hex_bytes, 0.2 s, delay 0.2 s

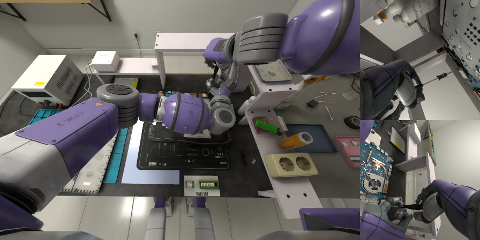R 138 298 372, 39 81 43, -73 0 68, 21, tips 15 29 124, 24 64 125, 6 65 125, -10 40 65. L 135 363 386, -43 11 89, -89 9 -44, 0, tips 17 -37 106, 19 -55 108, 7 -44 66, -10 -42 59. Base. Head 0 63. Camera 501, 0 89 46, 100 0 0

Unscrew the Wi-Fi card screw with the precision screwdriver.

8028117F7AD27FDC09C75800800800800800800800800800800800800800800800800800800FFA80C7F17F280E80C7F48008008008008007F4800800800800800
